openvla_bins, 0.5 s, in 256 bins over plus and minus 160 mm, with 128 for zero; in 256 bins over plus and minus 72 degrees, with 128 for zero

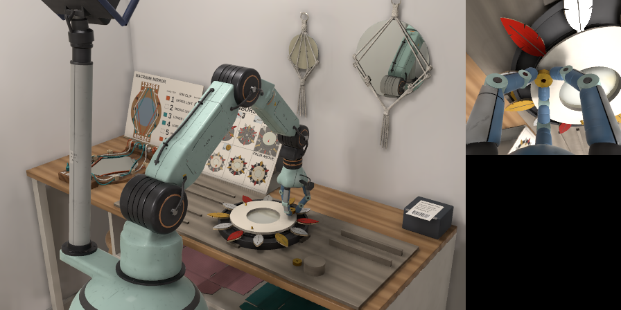R 188 172 1890, 2 93 38, -100 2 -1, 21, tips 0 -18 146, 17 9 147, -15 10 146. Base. Camera 950, -2 -92 -38

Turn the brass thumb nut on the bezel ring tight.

128 128 128 130 225 168 11 128 128 128 128 128 128 128 128 128 128 128 128
